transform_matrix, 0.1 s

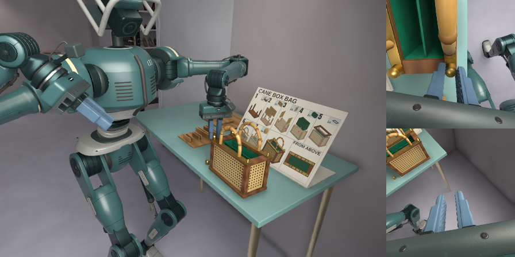R 353 -276 1118, 50 50 -71, 71 -70 1, 17. L 356 156 938, 0 0 -100, -58 -81 0, 18. Base. Camera 809 -547 1321, -57 72 -40, 78 63 2
right matrix: 0.493 0.713 0.498 0.353 0.513 -0.701 0.496 -0.276 0.703 0.011 -0.711 1.118; gripper: 0.017
left matrix: 0.812 -0.584 0.003 0.356 -0.584 -0.812 0.003 0.156 0.001 -0.004 -1.000 0.938; gripper: 0.018
base: 0.000 0.000 0.000

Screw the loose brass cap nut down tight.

right matrix: 0.493 0.714 0.497 0.353 0.513 -0.700 0.496 -0.276 0.702 0.010 -0.712 1.118
left matrix: 0.410 -0.912 0.004 0.356 -0.912 -0.410 0.001 0.156 0.001 -0.004 -1.000 0.938; gripper: 0.013
